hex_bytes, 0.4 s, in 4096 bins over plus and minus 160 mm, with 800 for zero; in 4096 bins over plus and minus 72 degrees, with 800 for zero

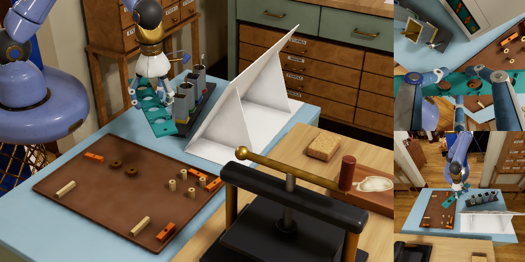R -135 703 1188, 0 100 0, -25 0 -97, 55, tips 0 -31 145, 25 7 143, -42 25 147. Base. Camera 1660, -2 56 83, 100 3 0

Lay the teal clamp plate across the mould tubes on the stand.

8D538874280480197BB7B80080080080481D80A7F97F0800800800800
